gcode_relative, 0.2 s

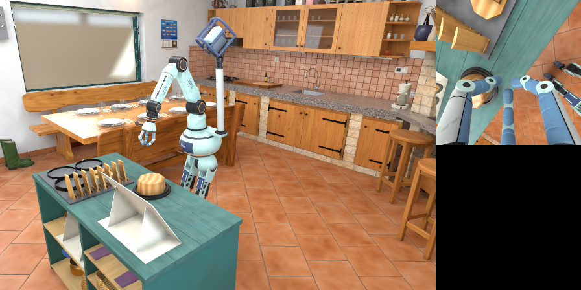R 483 59 219, 26 -3 -96, -96 -1 -26, 17, tips 0 -21 145, 12 7 143, -12 7 143. Base. Camera 1523 1685 897, -69 -64 -34, -69 72 3

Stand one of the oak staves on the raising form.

G91 G1 X9.7 Y13.9 Z-19.1 A1.0 B-0.5 C0.3 S30.4
M100 (thumb) 0.0 -9.0 3.8
M100 (index) 13.2 8.3 6.0
M100 (middle) -13.2 8.3 6.0
